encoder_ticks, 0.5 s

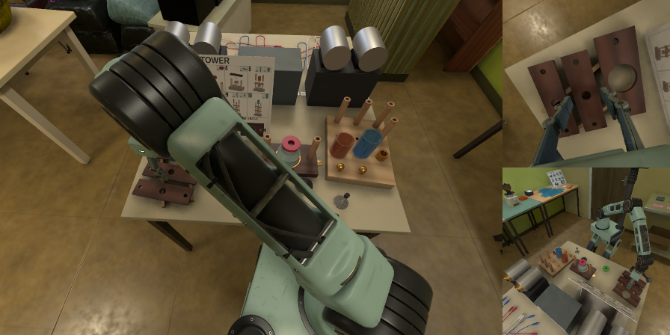R joints -75 53 -12 79 14 49 142, 260 545 59, -1 0 -100, 99 11 -1, 64. Torso joints 315. Base. Camera -16 156 696, 49 16 -86, 32 -95 0
1198,2649,1906,2948,2203,2611,3659,64,315,0,0,2048

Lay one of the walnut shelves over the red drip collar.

1203,2678,1913,2954,2208,2576,3647,64,315,0,0,2048
